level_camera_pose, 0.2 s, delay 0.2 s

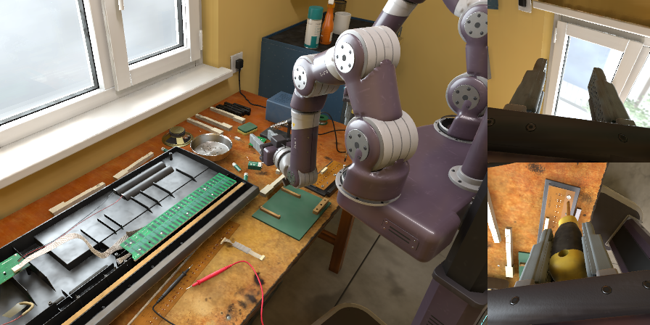R 371 596 1107, 0 100 -1, 97 0 -26, 32. L 77 620 1031, -44 6 90, -90 0 -44, 50. Base. Camera 1553, 2 57 82, 100 -4 0
R593649527500600499597500474032 L519655508456506590410500456050 B500500500

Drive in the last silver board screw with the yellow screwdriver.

R593649527500600499599500487000
